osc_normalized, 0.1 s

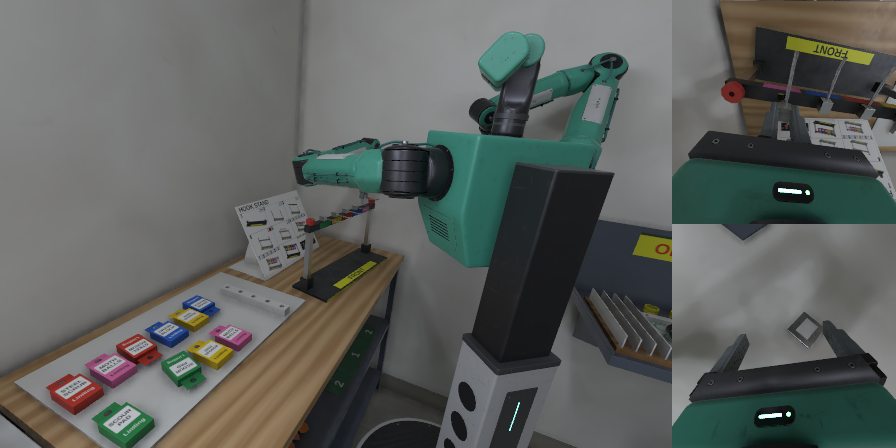R 362 -287 551, 25 -78 -58, 25 63 -74, 110. L 657 119 305, 0 1 -100, -65 76 1, 17. Base. Camera -608 605 608, 91 -27 -31, -25 -96 9

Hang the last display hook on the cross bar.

[0.000, 0.000, 0.000, 0.000, 0.000, 0.000, -1.00, 0.001, -0.015, -0.004, -0.001, -0.003, 0.006, 1.00, 0.000, 0.000, 0.000]
